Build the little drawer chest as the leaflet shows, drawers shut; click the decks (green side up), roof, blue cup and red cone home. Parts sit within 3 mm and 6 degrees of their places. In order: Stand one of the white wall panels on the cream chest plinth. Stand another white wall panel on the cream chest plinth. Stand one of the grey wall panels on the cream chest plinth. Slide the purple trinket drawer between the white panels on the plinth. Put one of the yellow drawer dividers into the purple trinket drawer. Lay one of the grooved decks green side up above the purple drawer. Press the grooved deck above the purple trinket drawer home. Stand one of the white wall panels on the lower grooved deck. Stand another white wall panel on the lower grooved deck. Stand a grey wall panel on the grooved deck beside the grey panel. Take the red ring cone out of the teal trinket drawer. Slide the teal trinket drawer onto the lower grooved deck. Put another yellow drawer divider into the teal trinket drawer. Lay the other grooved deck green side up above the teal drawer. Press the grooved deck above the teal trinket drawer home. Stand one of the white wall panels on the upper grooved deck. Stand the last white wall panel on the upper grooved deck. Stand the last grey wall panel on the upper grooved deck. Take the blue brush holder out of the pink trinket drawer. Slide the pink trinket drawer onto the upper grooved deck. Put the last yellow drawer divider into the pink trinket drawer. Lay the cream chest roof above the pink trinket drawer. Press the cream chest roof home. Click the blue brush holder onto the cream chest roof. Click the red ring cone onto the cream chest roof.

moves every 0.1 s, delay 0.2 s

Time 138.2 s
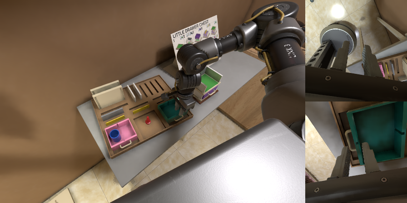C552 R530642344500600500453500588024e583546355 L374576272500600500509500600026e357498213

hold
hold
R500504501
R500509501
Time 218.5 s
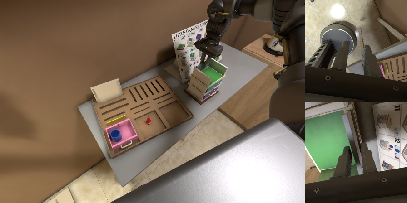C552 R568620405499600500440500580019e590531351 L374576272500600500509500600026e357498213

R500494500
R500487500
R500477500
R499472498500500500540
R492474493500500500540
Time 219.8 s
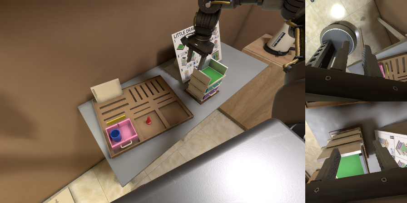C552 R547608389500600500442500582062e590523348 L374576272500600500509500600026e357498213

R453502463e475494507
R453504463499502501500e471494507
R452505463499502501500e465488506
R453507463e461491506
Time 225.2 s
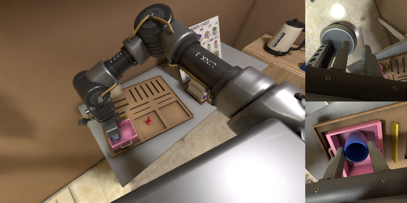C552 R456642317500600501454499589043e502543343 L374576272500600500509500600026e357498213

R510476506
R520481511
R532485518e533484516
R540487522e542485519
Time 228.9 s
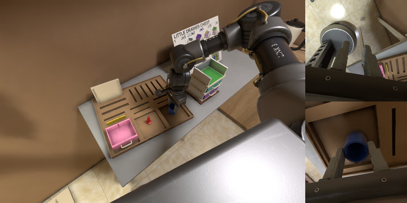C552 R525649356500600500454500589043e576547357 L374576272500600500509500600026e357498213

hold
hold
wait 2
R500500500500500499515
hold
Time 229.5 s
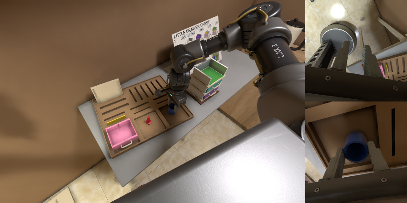C552 R525649356500600500454500589043e576547357 L374576272500600500509500600026e357498213

hold
hold
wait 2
R500495500
R500488499
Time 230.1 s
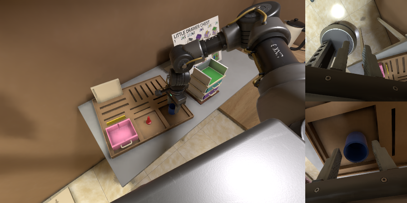C552 R525649356501600500454500589058e575547357 L374576272500600500509500600026e357498213

R499479499
R496475497500500500466
R487480490
R477488482e477490504
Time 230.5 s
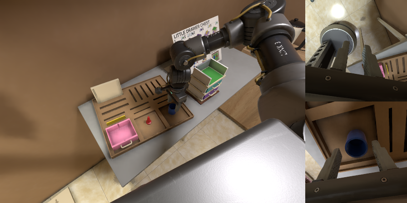C552 R524643355501600500454500589058e576543357 L374576272500600500509500600026e357498213

R467495474e464494506
R461496470500500500500e455497505
R458497466e451499504
R456496465e446499501
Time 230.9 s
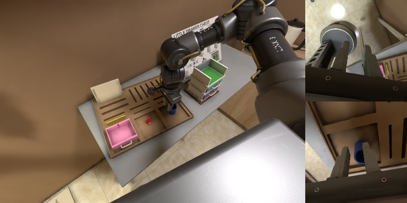C552 R513639346501600500454500589024e564540358 L374576272500600500509500600026e357498213

R456497464e446499499
R456497464e444500495
R457497465e447500493
R457497466e445500488
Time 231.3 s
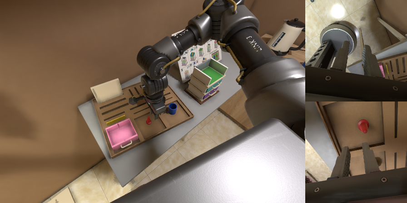C552 R496638333501600500454500589024e542540358 L374576272500600500509500600026e357498213

R456497465e447500486
R457497466e449499483
R460496468500499501500e455499482
R466498472e461499482
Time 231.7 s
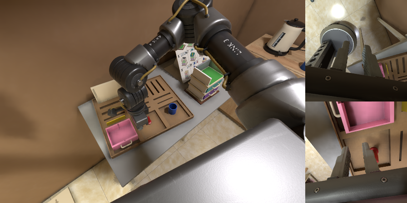C552 R481637321501600500454500589024e526540354 L374576272500600500509500600026e357498213

R475506479e471507486
R483514487
R492518495
R498515498
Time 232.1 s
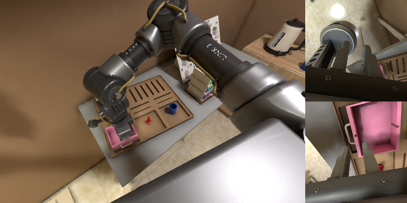C552 R468638311500600500453500588024e508541347 L374575272500600500509500600026e358498213

R501509500
hold
hold
hold
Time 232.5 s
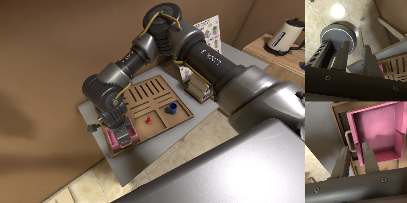C552 R467642310500600500453500588024e506545346 L374575272500600500509500600026e358498212

hold
R500504500
R501509501
R501516500499501500500
R500519501
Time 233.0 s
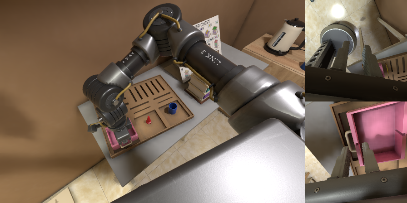C552 R467643310500600500453500588024e506546346 L374575272500600500509500600026e358498213

R500518500
R500514500
hold
R500502500
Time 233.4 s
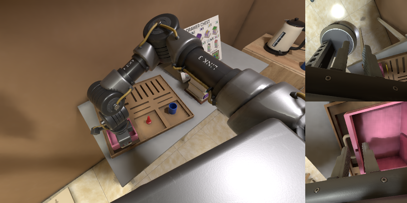C552 R467650310500600499454501589024e506552346 L374575272500600500509500600026e358498212

hold
R501500500500500500476
hold
hold
R500500500
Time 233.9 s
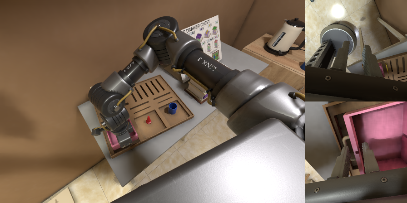C552 R467651310500600499454501589020e506553346 L374575272500600500509500600026e358498213

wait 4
R500494500
R500487500
R500477500
R501472501e502476500
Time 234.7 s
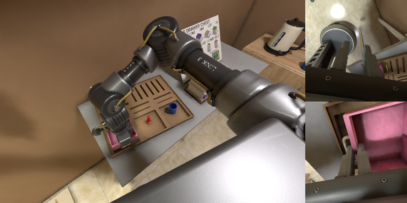C552 R467650310500600499454501589007e507552346 L374575272500600500509500600026e358498213

R508471505500499500500e510473504
R516474511
R528476518500499500500
R536475525500499500500
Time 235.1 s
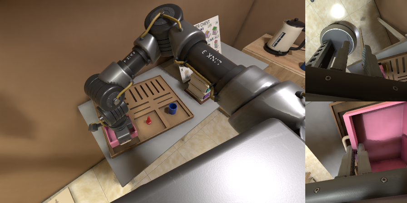C552 R469640311500600499453501588007e511542348 L374576272500600500509500600026e358498213

R543475529500498500500
R545474530500498500500
R545473530500498500500e559474511
R545472530501498499500
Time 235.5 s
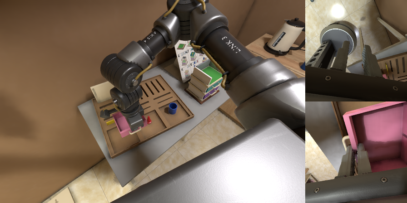C552 R483630321500600499451500587007e530533355 L374575272500600500509500600026e358498212

R545473530501498499500
R545474530
R546475531500498500500
R546476531e561483490
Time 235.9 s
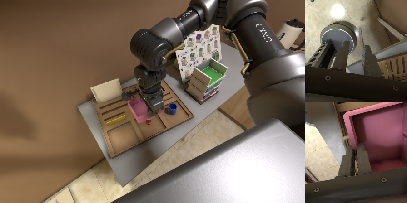C552 R501620333500600500449500586007e554525356 L374576272500600500509500600026e357498213

R547478532500498500500e558477484
R546479531e553481482
R547480532501498499500e553490482
R547482532e549500483
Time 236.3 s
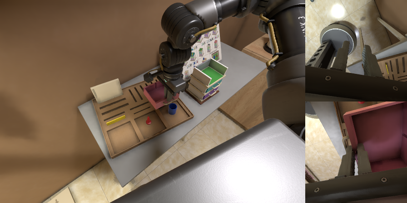C552 R516612343500600499447500585007e572520353 L374576272500600500509500600026e357498213

R549484533500498499500e546500481
R549486533500498500500e539495479
R549488533e534495480
R549489533501499500500e530500482
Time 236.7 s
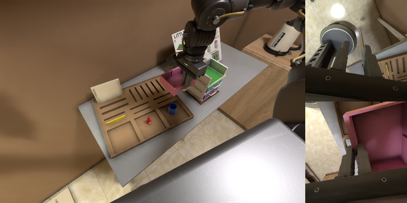C552 R535605356500600499445500584007e593518345 L374576272500600500509500600026e357498213

R548490533501498499500e525504486
R549491534e521505488
R549492534501498499500e516504490
R548492533e512503492
